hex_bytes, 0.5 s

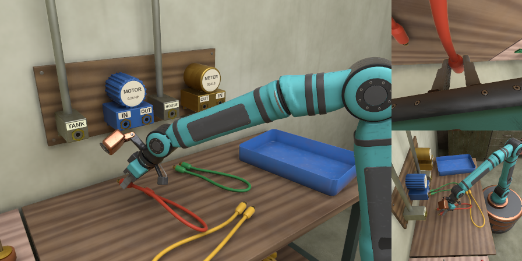R -228 546 923, -59 77 24, -42 -4 -90, 24. Camera 1392, 0 37 93, 100 1 0

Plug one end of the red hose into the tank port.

40AABF5B0B6B8A79C4FCC
